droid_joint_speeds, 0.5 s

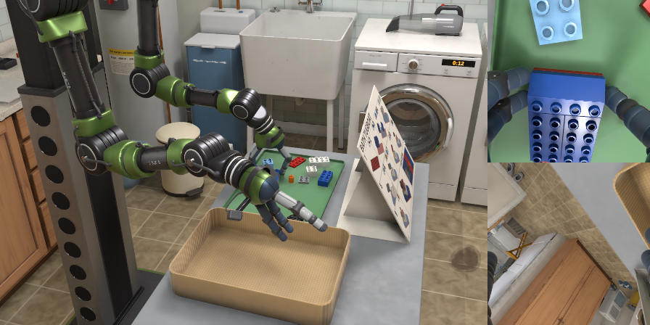R joints 18 6 105 -4 -29 -153, 677 -381 1058, 72 1 -69, -59 53 -60, 126, tips 0 -75 146, 12 74 147, -12 74 147. L joints -8 -14 105 -15 -54 -157, 438 195 825, -1 1 -100, 98 19 -1, 62, tips 0 38 144, 12 -41 146, -12 -41 146. Torso joints 711. Base. Camera 871 -1200 1676, -30 82 -49, 94 33 -3

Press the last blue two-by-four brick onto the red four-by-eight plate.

[0.00, 0.00, 0.00, 0.00, 0.00, 0.00, 0.00, 0.000, 0.000, 0.000, 0.000, 0.000, 0.000, 0.000, 0.000, 0.000, 0.00, 0.00, 0.00, 0.00, 0.00, 0.00, 0.44, 0.000, 0.011, 0.002, 0.000, -0.004, 0.000, 0.000, -0.003, 0.000, 0.001, 0.000, 0.000, 0.000]
